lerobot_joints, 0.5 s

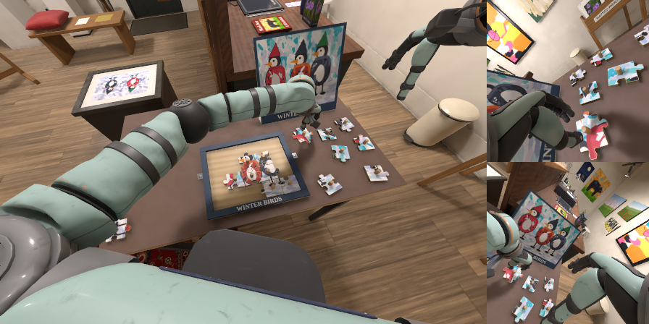R joints 93 80 -55 118 -134 102 -152, 503 -247 315, 0 0 -100, 100 0 0, 81, tips 13 -10 103, 18 89 104, 3 90 105. L joints 84 11 -67 58 73 -61 45, 591 -145 67, 0 0 -100, -77 64 0, 26, tips 13 -20 104, 20 -59 105, 6 -59 106. Torso joints 221. Camera 144 -8 529, 48 13 -87, 18 -98 -4
{"right_j1.pos": 92.6, "right_j2.pos": 79.7, "right_j3.pos": -55.4, "right_j4.pos": 117.7, "right_j5.pos": -134.3, "right_j6.pos": 102.4, "right_j7.pos": -151.5, "right_grip.pos": 100, "right_thumb_x.pos": 12.6, "right_thumb_y.pos": -10.3, "right_thumb_z.pos": 103.3, "right_index_x.pos": 17.8, "right_index_y.pos": 89.0, "right_index_z.pos": 104.3, "right_middle_x.pos": 3.4, "right_middle_y.pos": 89.6, "right_middle_z.pos": 105.3, "left_j1.pos": 84.3, "left_j2.pos": 10.7, "left_j3.pos": -67.5, "left_j4.pos": 58.0, "left_j5.pos": 73.2, "left_j6.pos": -61.5, "left_j7.pos": 44.8, "left_grip.pos": 32, "left_thumb_x.pos": 12.7, "left_thumb_y.pos": -20.0, "left_thumb_z.pos": 104.5, "left_index_x.pos": 19.7, "left_index_y.pos": -58.8, "left_index_z.pos": 105.4, "left_middle_x.pos": 5.6, "left_middle_y.pos": -58.7, "left_middle_z.pos": 105.7, "t1.pos": 221.1}

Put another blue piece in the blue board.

{"right_j1.pos": 92.6, "right_j2.pos": 79.7, "right_j3.pos": -55.4, "right_j4.pos": 117.7, "right_j5.pos": -134.3, "right_j6.pos": 102.4, "right_j7.pos": -151.5, "right_grip.pos": 100, "right_thumb_x.pos": 12.6, "right_thumb_y.pos": -10.3, "right_thumb_z.pos": 103.3, "right_index_x.pos": 17.8, "right_index_y.pos": 89.0, "right_index_z.pos": 104.3, "right_middle_x.pos": 3.4, "right_middle_y.pos": 89.6, "right_middle_z.pos": 105.3, "left_j1.pos": 81.4, "left_j2.pos": 7.5, "left_j3.pos": -68.6, "left_j4.pos": 52.4, "left_j5.pos": 70.0, "left_j6.pos": -56.1, "left_j7.pos": 41.3, "left_grip.pos": 32, "left_thumb_x.pos": 12.9, "left_thumb_y.pos": -20.4, "left_thumb_z.pos": 104.5, "left_index_x.pos": 19.5, "left_index_y.pos": -58.5, "left_index_z.pos": 105.4, "left_middle_x.pos": 5.7, "left_middle_y.pos": -58.7, "left_middle_z.pos": 105.7, "t1.pos": 221.1}
